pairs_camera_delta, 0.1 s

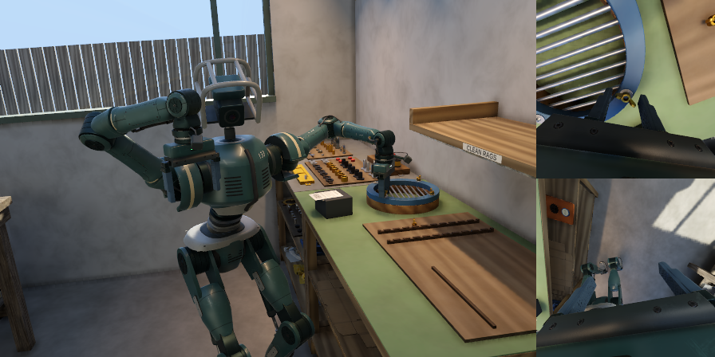R -176 30 1031, 7 96 28, -80 22 -56, 110. L 445 54 1652, 7 96 27, -55 27 -79, 46. Base. Camera 623, -7 -96 -28

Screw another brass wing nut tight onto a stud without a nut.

R: position x=+0 y=+0 z=+0 | L: rotation rx=-1.8 ry=-26.5 rz=-7.3 grip=-40 | base forward=+0 left=+0 turn_left=+0.0
